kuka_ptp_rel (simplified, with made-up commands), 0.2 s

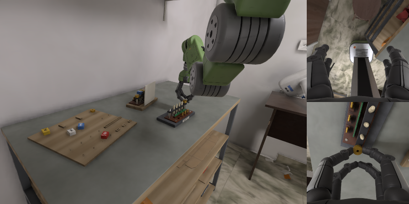R joints 83 15 21 75 129 134 58, 136 -688 76, -1 -9 -100, 98 -20 0, 15, tips 18 -15 147, 18 16 146, -18 6 143, -18 -6 143. L joints -18 -22 86 55 107 163 -146, 452 78 190, 0 0 -100, 0 -100 0, 126, tips 18 74 147, 18 -74 147, -18 -74 147, -18 74 147. Torso joints 804. Base. Camera 190 102 357, 13 -92 -37, -99 -16 6

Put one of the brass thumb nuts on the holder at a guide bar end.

R: PTP_REL {A1 -0.03, A2 0.75, A3 -1.81, A4 1.49, A5 -3.36, A6 2.54, A7 22.63}
R: GRIP(0.4)
